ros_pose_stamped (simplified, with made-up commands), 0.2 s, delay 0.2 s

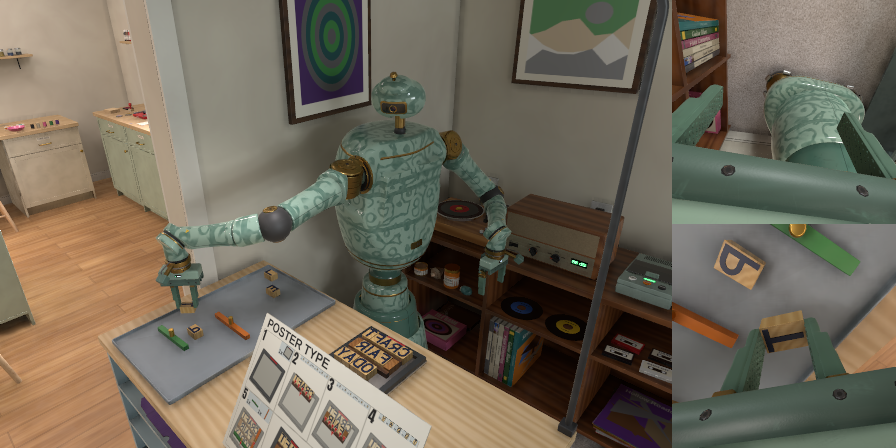R -79 -743 933, 0 0 -100, -65 -76 0, 39. L 331 207 762, 0 0 -100, 0 -100 0, 110. Base. Camera 1102 -1138 1711, -70 57 -42, 65 76 -4
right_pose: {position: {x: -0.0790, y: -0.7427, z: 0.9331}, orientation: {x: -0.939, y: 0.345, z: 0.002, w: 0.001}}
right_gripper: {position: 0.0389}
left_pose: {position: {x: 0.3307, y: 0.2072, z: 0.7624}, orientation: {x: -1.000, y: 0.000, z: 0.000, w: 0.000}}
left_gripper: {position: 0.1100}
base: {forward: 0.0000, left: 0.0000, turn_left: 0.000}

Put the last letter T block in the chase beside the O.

right_pose: {position: {x: 0.0224, y: -0.7012, z: 0.9377}, orientation: {x: -0.961, y: 0.276, z: 0.000, w: 0.007}}
right_gripper: {position: 0.0299}
left_pose: {position: {x: 0.3311, y: 0.2073, z: 0.7622}, orientation: {x: -1.000, y: 0.000, z: 0.000, w: 0.000}}
base: {forward: -0.0002, left: -0.0002, turn_left: 0.000}
